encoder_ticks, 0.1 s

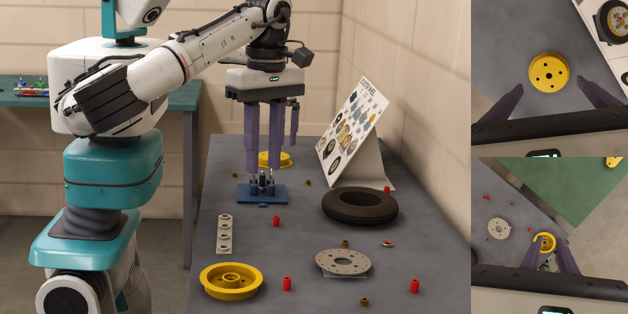R joints 124 65 -94 106 111 -111 99, 386 -334 1151, 1 0 -100, -82 -57 0, 34. L joints 107 82 -114 75 -85 84 -125, 402 603 934, -1 -1 -100, 89 -45 0, 128. Torso joints 391. Base. Camera 401 -1363 1486, -6 95 -30, 100 7 2
3456,2792,974,3257,3316,788,3179,34,3265,2980,749,2899,1079,3004,627,128,391,0,0,2048

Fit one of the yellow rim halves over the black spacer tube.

3455,2794,973,3259,3315,790,3179,34,3244,2969,694,2888,1095,2928,625,128,392,0,0,2048
